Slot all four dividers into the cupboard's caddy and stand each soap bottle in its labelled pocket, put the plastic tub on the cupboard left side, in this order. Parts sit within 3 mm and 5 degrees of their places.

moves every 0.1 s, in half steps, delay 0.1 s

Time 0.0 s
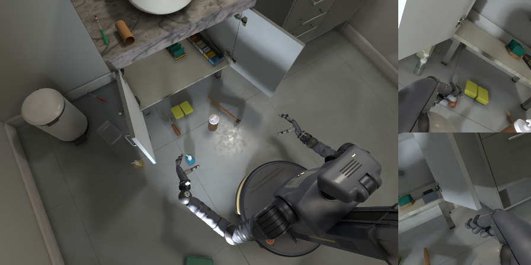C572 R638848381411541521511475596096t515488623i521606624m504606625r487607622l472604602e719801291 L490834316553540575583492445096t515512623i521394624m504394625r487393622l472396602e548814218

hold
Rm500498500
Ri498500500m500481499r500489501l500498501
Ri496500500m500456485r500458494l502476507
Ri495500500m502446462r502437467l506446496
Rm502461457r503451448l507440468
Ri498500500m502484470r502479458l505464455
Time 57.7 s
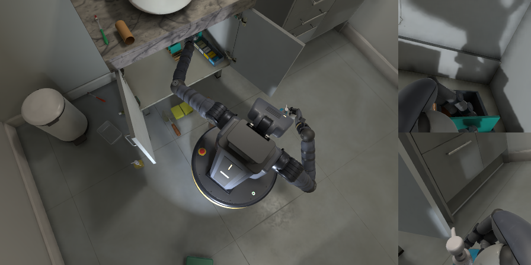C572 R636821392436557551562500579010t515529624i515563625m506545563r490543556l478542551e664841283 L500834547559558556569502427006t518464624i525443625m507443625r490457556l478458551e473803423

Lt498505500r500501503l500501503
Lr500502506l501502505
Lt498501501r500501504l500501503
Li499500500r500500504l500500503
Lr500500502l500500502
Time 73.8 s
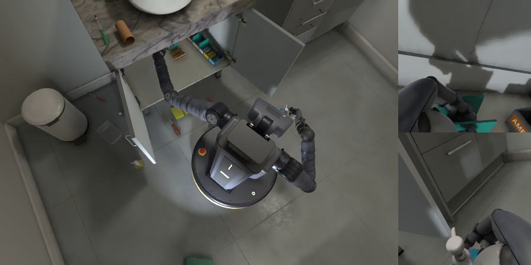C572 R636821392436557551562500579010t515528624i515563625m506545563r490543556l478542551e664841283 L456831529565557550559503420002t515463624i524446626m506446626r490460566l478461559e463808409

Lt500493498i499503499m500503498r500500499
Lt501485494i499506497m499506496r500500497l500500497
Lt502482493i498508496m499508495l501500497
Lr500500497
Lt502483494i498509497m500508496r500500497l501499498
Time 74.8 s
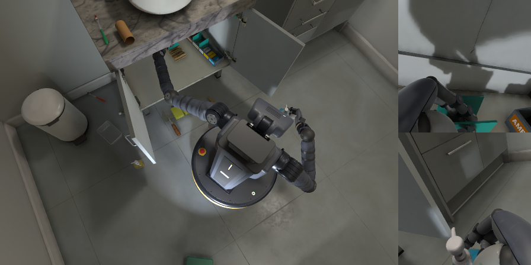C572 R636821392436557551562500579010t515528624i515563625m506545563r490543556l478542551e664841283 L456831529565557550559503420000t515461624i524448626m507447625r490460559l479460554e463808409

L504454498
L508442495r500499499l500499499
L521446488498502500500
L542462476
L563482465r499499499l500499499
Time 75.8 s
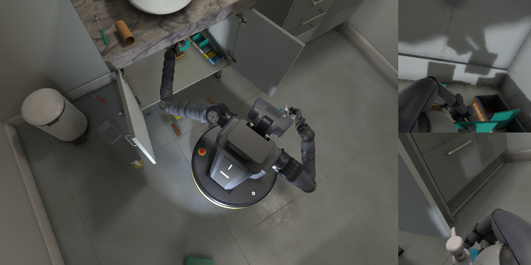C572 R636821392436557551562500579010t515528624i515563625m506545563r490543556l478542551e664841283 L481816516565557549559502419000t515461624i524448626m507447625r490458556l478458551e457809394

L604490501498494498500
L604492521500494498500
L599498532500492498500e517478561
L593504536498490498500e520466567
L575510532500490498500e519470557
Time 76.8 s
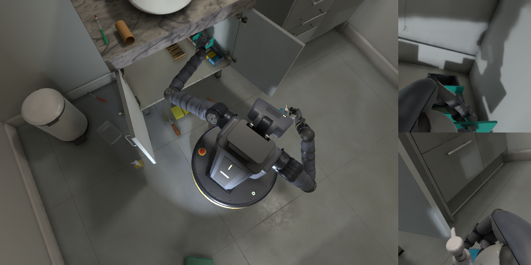C572 R636821392436557551562500579010t515528624i515563625m506545563r490543556l478542551e664841283 L520817522560557556567501426000t515461624i524448626m507447625r490458556l478458551e463804411

Lt503483493r500499500
L500502498500498500500
L500506498500496498500
L500508500
L500510500500498500500
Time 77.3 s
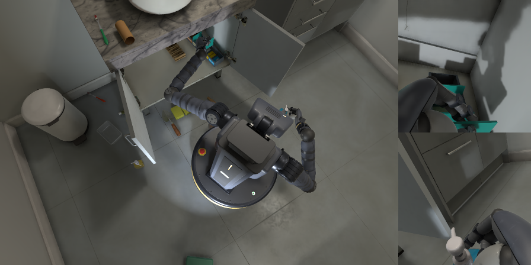C572 R636821392436557551562500579010t515528624i515563625m506545563r490543556l478542551e664841283 L520818522560557556568500427000t516461624i524448626m507447625r490457556l478458551e463805411

L500510500
L500510500
L498508500
L500508498
L500508498
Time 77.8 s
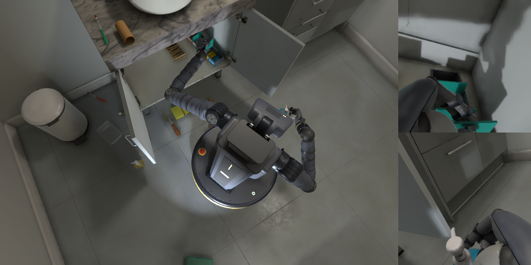C572 R636821392436557551562500579010t515528624i515563625m506545563r490543556l478542551e664841283 L520821522560557557569500428000t516461624i524448626m507447625r490457556l478458551e464806411

hold
hold
hold
L500516500t503476489i496512494m498512494
L500528500t503475489i496513494
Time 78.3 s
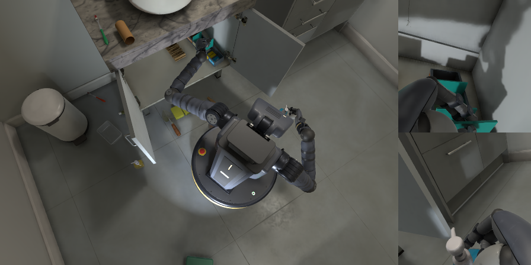C572 R636821392436557551562500579010t515528624i515563625m506545563r490543556l478542551e664841283 L520821522560556557569501428000t516461624i524448626m507447625r490457556l478458551e464807410

L500538500
L500542500t503475489e501510494
L500544498e502508496
L500542498
L500538500
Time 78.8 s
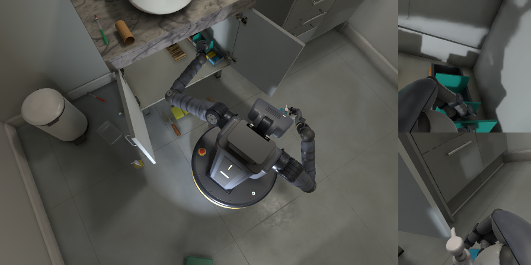C572 R636821392436557551562500579010t515528624i515563625m506545563r490543556l478542551e664841283 L520827522560556558569501428000t516460624i524448625m504447625r490457556l478458551e464809409

L500532500
L500528498
L500528498
L500528500
L500528500
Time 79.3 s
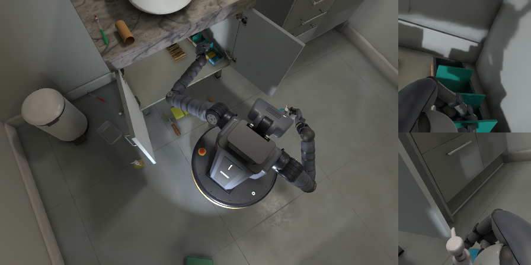C572 R636821392436557551562500579010t515528624i515563625m506545563r490543556l478542551e664841283 L520832522560556558569501427000t516460624i524448625m504447625r490457556l478458551e465812409

Lt501476488i496514493
hold
L500516500
L500508500
L500498500
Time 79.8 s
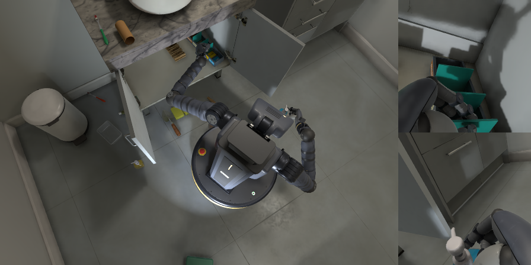C572 R636821392436557551562500579010t515528624i515563625m506545563r490543556l478542551e664841283 L520832522560556558569501427000t517460623i525447625m504447625r490457556l478458551e465812409

L500492498t500476489m501513493e496488502
L500492498e496490502
Le498494502
hold
hold
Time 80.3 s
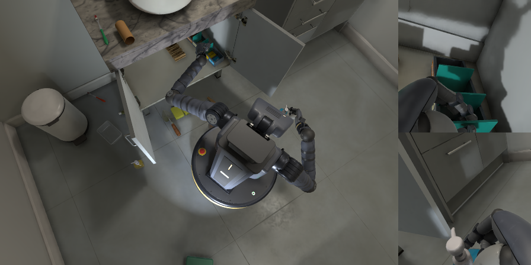C572 R636821392436557551562500578010t515528624i515563625m506545563r490543556l478542551e664841283 L520832522559557557569500428000t516461623i525448625m509447625r490457556l478458551e465810409

hold
Lt500487496i498507498m497507497
Lt501500500i500500501m500501500
Lt500501500i500498500m501499500
L500498500t501502499i500497499m501497499
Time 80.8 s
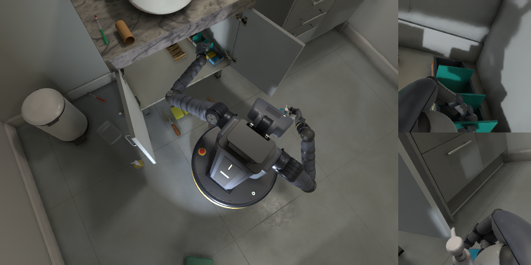C572 R636821392436557551562500579010t515528624i515563625m506545563r490543556l478542551e664841283 L520831522560557557569500428000t515462624i525447626m508447626r490457556l478458551e465810409

Lt501503499i500495500m500496499
Lt500506500i500493500m500491500r500501502l500501501
Li500494500m499493500r500501504l500500503
Lt499502501i499496500m498496500l500501503
Lr500501506l501502506
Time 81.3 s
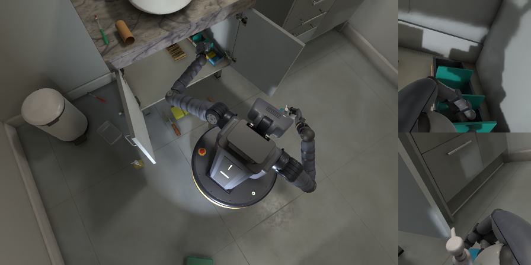C572 R636821392436557551562500579010t515528624i515563625m506545563r490543556l478542551e664841283 L520831522560557557569500428014t516468623i525440625m509438625r490458558l478459552e465810409

Lm498500500r500501505
Lt500500501r500501505
Lt500501500r500500502l500500502
Lr500500501
L500490500
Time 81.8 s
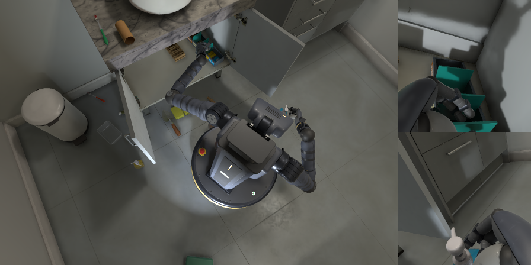C572 R636821392436557551562500579010t515528624i515563625m506545563r490543556l478542551e664841283 L520831522560557557569500428016t515469625i524438625m506437625r490460565l478461559e465810409

L500472500
L496460500l501500500
L488460503500502500500
L465468509500506500500
L433474518500510502500
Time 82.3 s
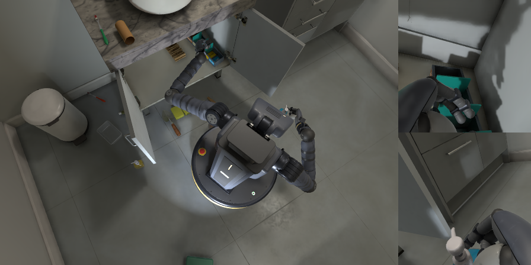C572 R636821392436557551562500579010t515528624i515563625m506545563r490543556l478542551e664841283 L519824522560557557569500427017t515469624i524438625m506437625r490460566l479461559e464807410

L411482521498512502500e479470486
L400490524500510500500e481470488
L396496525502506500500e487478491
L394500525502502500500e492482497
L395494521
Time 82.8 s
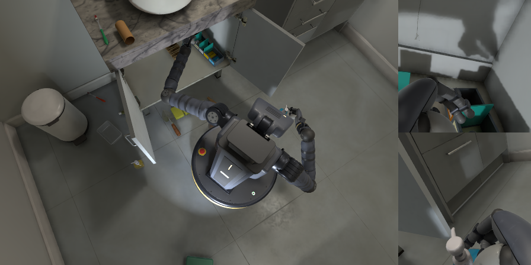C572 R636821392436557551562500579010t515528624i515563625m506545563r490543556l478542551e664841283 L492820529564557551562501421017t515469624i524438625m506437625r490460566l479461559e459800407

L395492515502500500500
L395490511
L392490507
L394492505502500502500
L398498507502502504500
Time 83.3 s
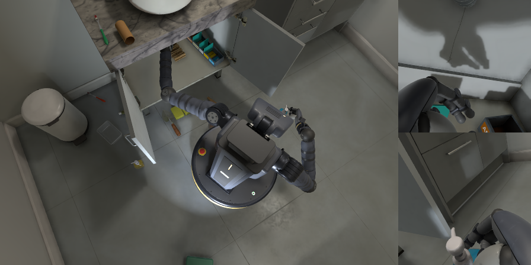C572 R636821392436557551562500579010t515528624i515563625m506545563r490543556l478542551e664841283 L463817532565556552562501421017t515469624i524438625m506437625r490460566l479461559e461799410

L418508505500504504500
L446518501
L470520501
L488512501500500502500
hold
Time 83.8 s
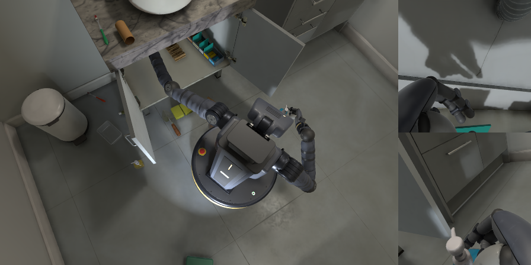C572 R636821392436557551562500578010t515528624i515563625m506545563r490543556l478542551e664841283 L447821533565557551560503420017t515469624i524438625m506437625r490460566l479461559e465797417

hold
hold
hold
L503510512
L506518522
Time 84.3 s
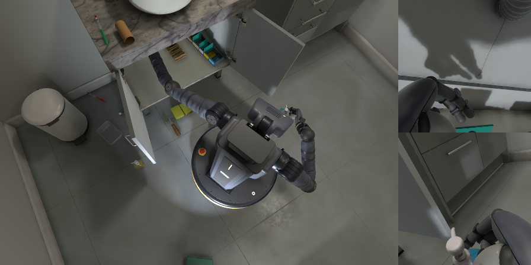C572 R636821392436557551562500579010t515528624i515563625m506545563r490543556l478542551e664841283 L447821533565557551560503420017t515469624i524438625m506437625r490460566l479461559e465797417

L506520522
L507522515
L509524509
L510524505
L510522499
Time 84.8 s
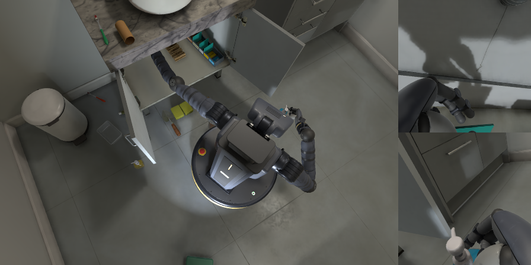C572 R636821392436557551562500578010t515528624i515563625m506545563r490543556l478542551e664841283 L449827538565557551560503420017t515469624i524438625m506437625r490460566l479461559e471796425

L510520495500502500500
L506512496
L502502498500500500500
hold
Lt500497500i500504500m500504500
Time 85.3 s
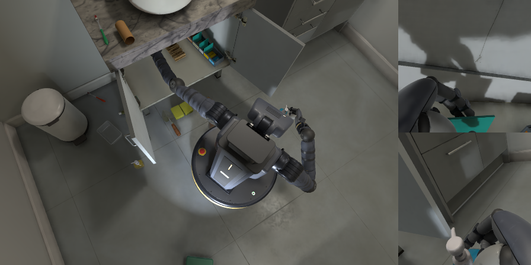C572 R636821392436557551562500579010t515528624i515563625m506545563r490543556l478542551e664841283 L451831537565557550559503420017t515469624i524438625m506437625r490460566l479461559e471799423

Lt500496500i500505500
Lt500496500i500506500m500505500
Lt500496500i500506500m500505500
Lt500496500i500506500m500505500
Lt500496500i500505500m500505500
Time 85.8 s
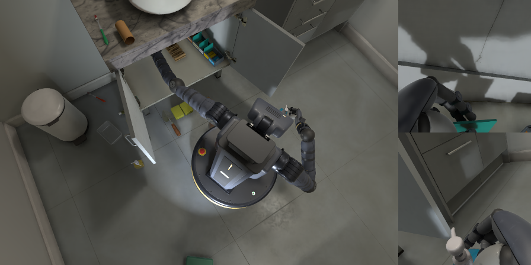C572 R636821392436557551562500579010t515528624i515563625m506545563r490543556l478542551e664841283 L451831537565557550559503420005t515464624i524445626m506444625r490460566l479461559e471799423

Lt500498500m500505500
Lt500494498i499504498m500502499
Lt501487495i498507497m499504497r500500497l500500498
Lt502481492i497508496m499506495
Lt502482493r500500497l501500497
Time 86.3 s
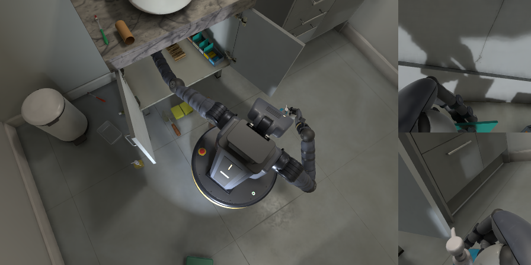C572 R636821392436557551562500579010t515528624i515563625m506545563r490543556l478542551e664841283 L451831537565557550559503420000t515462624i524448626m506447625r490460564l479461558e471799423

Li498510496m500508496r500500497
Ll501499498
Lr500500497l500500498
hold
L500496500r500499497l500500498
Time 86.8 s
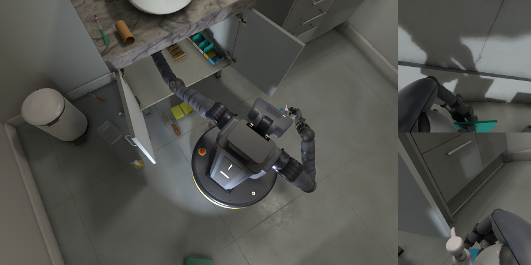C572 R636821392436557551562500579010t515528624i515563625m506545563r490543556l478542551e664841283 L451831537565557550559503420000t515461624i525448626m507447624r490460560l479460555e471799423

L500480500
L500462500e481478488
L504446498r500499498l500499498e475474484
L514442497500502500500e474476480
L540452497500506500500e476488476
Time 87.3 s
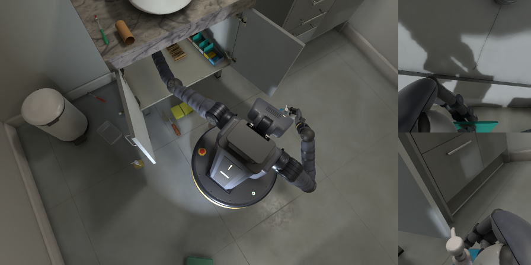C572 R636820392436557551562500579010t515528624i515563625m506545563r490543556l478542551e664841283 L452822537565557550559503420000t515462624i525449626m507447625r490458557l478460552e466795420

L565470490498510498500r499499499l500499499
L580488477498510498500
L589498462500510498500
L583500443500508498500
L574498426
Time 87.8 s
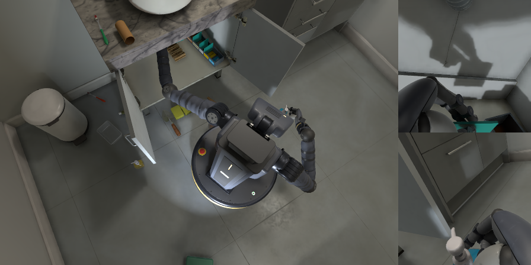C572 R636821392436557551562500579010t515528624i515563625m506545563r490543556l478542551e664841283 L469817532569557544553502415000t515462624i525449626m507447625r490457556l478458551e461798411

L567496414
L565496412498500498500
L569496418498496498500e493542436
L580496429498494498500e502542452
L592496452498492496500t503482493r500499500
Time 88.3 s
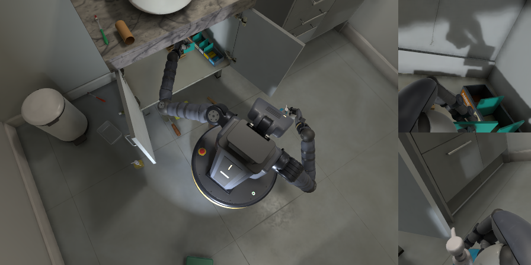C572 R636821392436557551562500579010t515528624i515563625m506545563r490543556l478542551e664841283 L490816508568557545555501416000t515462624i525449625m507447625r489457556l478458551e455810388

L604496477498490498500
L607496503498490498500
L604496521498488498500
L599500530498488498500e523478578
L589504529500488498500e520466575
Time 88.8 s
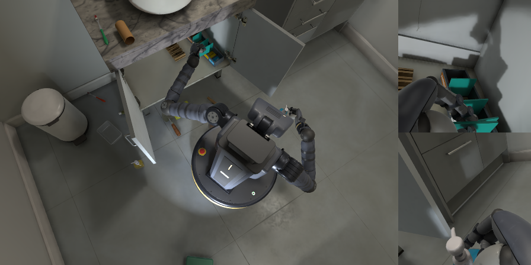C572 R636821392436557551562500578010t515528624i515563625m506545563r490543556l478542551e664841283 L518815507564557551563499422000t515461624i525449626m507447625r490457556l478458551e460811401

L562510521500490498500
Rt503512497 L533516513
L512512505
L504504500500500500500
hold
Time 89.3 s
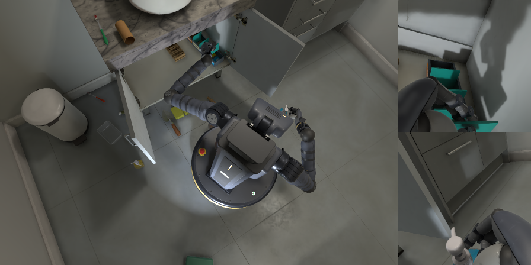C572 R636821392436557551562500579010t516528624i515563625m506545563r490543556l478542551e664841283 L529818511562557555567498426000t515461624i525449626m507447625r490457556l478458551e463807408

hold
L498502500500496500500
L498506500500494500500
L500506500498496500500
L500506500498496500500
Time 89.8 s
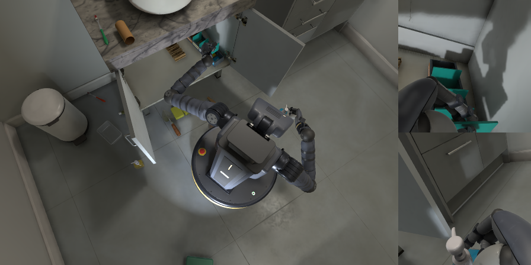C572 R636821392436557551562500579010t516528624i515563625m506545563r490543556l478542551e664841283 L529819511560557556569498428000t515461624i525449626m507447625r490457556l478458551e463807409

L500506500
L500508500
L500508500
L500508500
L500508500
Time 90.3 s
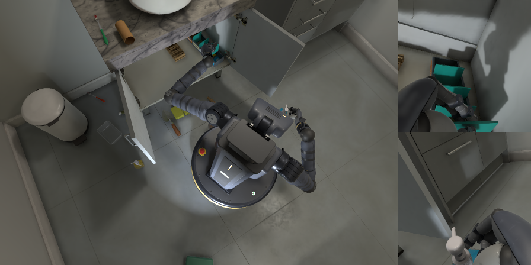C572 R636821392436557551562500579010t516528624i515563625m506545563r490543556l478542551e664841283 L529821511559557557570498429000t515461624i525449626m507447625r490457556l478458551e463808409

Rt501512497i502486495 L500508500t504482494i496511496
hold
hold
hold
L500516498t503479491i496512494m498509496
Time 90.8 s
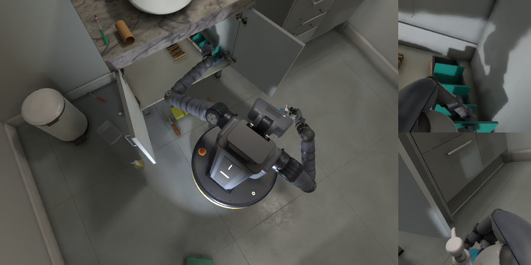C572 R636821392436557551562500579010t515528624i515562625m506545563r490543556l478542551e664841283 L529821511559557557570498429000t516461624i524448626m507447625r490457556l478458551e464808409

L500528498t504474488i496515493m498511494
L500536500e499508494
L500540500m499512494e502508496
L500540500t502474488e501510494
L500538500e504512496
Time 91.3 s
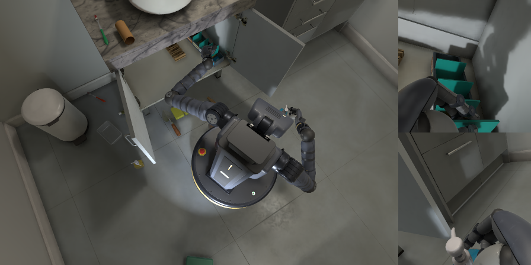C572 R636821392436557551562500579010t515528624i515562625m506545563r490543556l478542551e664841283 L529827511559557557570498429000t518461624i528449626m505447625r490457556l478458551e464811407

L500534500i491515493e502510496
L500530502e502508498
Ri502488496 L502526502
L504524502t500473487i491516492
L502524502
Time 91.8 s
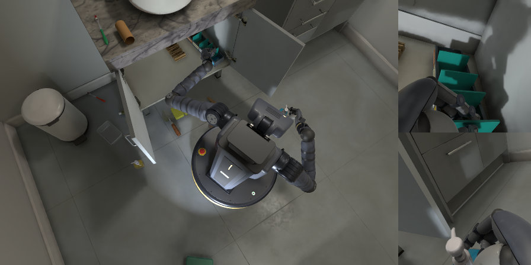C572 R636821392436557551562500579010t515528624i515562625m506545563r490543556l478542551e664841283 L529832511559557557570498429000t518461624i528449626m505447625r490457556l478458551e464813406

L502524500
L500526500
L498524500t500475488
L498516500t501475488i497515493m500512493
L500506500
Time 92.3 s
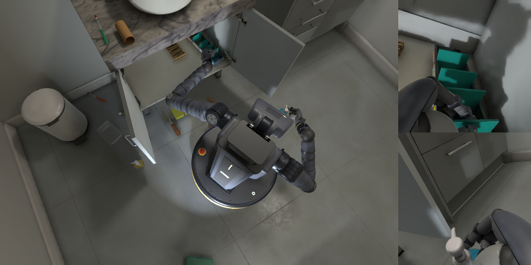C572 R636820392436557551562500579010t515528624i515562625m506545563r490543556l478542551e664841283 L529832511559556558570499429000t518461624i522448626m505447625r490457556l478458551e465814406

L500498500
L500492500
L500492500e496490502
hold
hold
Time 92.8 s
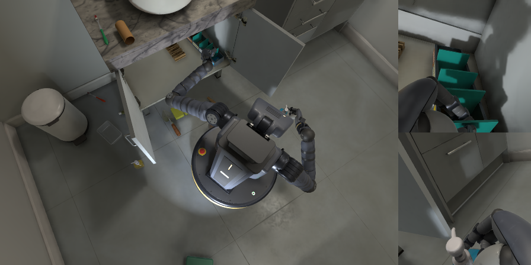C572 R636821392436557551562500578010t515528624i515562625m506545563r490543556l478542551e664841283 L529832511559558556570498429000t516460624i518448626m505447625r490457556l478458551e464812407

hold
Lt501487495i502511496m500507497
Lt501500500i501500500m500501500
Lt500501500i499498500m500499500
Lt500502500i498497500m500497500
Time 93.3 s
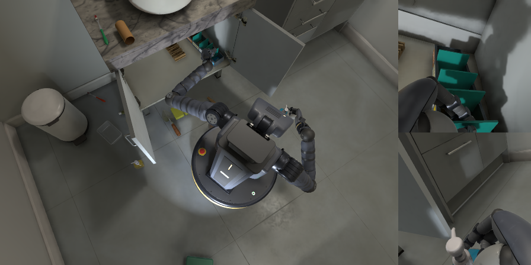C572 R636821392436557551562500579010t515528624i515562625m506545563r490543556l478542551e664841283 L529831511559557557570498429001t516463624i520447626m505446626r490457556l478458551e464812407

Lt500502500i498496500m500496500
L500500500500500500500t500506500i499492500m500493500r500501502l500501501
Li502493500r500500504l501502505
Lt500503500i504495500m501496500r500501504l501501504
Lr501503504l501502504
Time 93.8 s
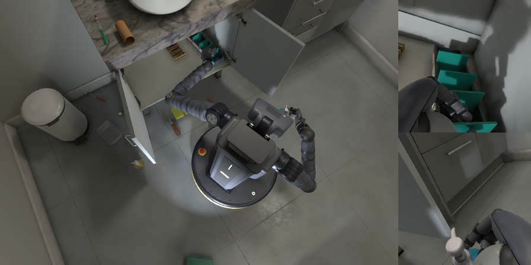C572 R636821392436557551562500579010t515528624i515562625m506545563r490543556l478542551e664841283 L529831511559557557570498429015t515469624i519439626m505438625r490457559l478460554e464812407

Li503500500r500502504l500501504
Li502500500r500501505l500500504
Li502500500
hold
Lr500500501l501500501
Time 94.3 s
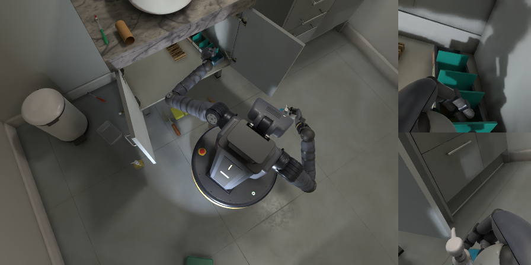C572 R636821392436557551562500579010t515528624i515562625m506545563r490543556l478542551e664841283 L529831511559557557570498429016t516469624i523438626m506438625r490460565l478461559e464812407

hold
L500492500
L500474500
L500464498
L499468494
